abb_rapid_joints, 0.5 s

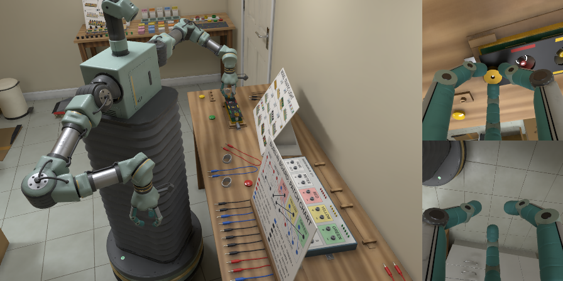R joints 15 74 -29 131 106 -112 157, 303 -383 107, -2 -2 -100, 29 -96 1, 35, tips 0 -25 147, 22 13 147, -22 13 147. L joints 83 99 -113 97 -112 70 -66, 248 621 71, 0 0 -100, 71 -71 0, 20, tips 0 17 147, 15 -9 146, -18 -9 147. Torso joints 433. Base. Camera 838 -1031 1016, -33 74 -58, 93 37 -4
T_ROB_R: MoveAbsJ [14.9,74.1,-29.1,131.2,105.8,-111.8,157.0], vmax, fine, tool0;
T_ROB_R: g_MoveTo 35.3;
T_ROB_R: Set_thumb [0.0,-25.4,147.0];
T_ROB_R: Set_index [21.8,13.4,146.8];
T_ROB_R: Set_middle [-22.3,13.1,146.9];
T_ROB_L: MoveAbsJ [82.8,99.3,-113.3,96.8,-112.0,69.7,-66.2], vmax, fine, tool0;
T_ROB_L: g_MoveTo 20.2;
T_ROB_L: Set_thumb [0.0,17.2,146.7];
T_ROB_L: Set_index [14.8,-8.6,146.5];
T_ROB_L: Set_middle [-17.7,-9.1,146.7];
Set_torso [432.9];
Set_base [0.0,0.0,0.0];

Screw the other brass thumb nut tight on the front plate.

T_ROB_R: MoveAbsJ [15.0,74.1,-29.2,131.3,106.0,-111.9,157.1], vmax, fine, tool0;
T_ROB_R: g_MoveTo 35.1;
T_ROB_R: Set_index [22.0,13.3,147.0];
T_ROB_R: Set_middle [-22.3,13.2,147.0];
T_ROB_L: MoveAbsJ [80.7,99.0,-111.7,96.8,-111.6,69.1,-102.7], vmax, fine, tool0;
T_ROB_L: g_MoveTo 3.8;
T_ROB_L: Set_thumb [0.0,2.8,139.6];
T_ROB_L: Set_index [-1.0,2.5,136.8];
T_ROB_L: Set_middle [3.7,-1.3,135.9];
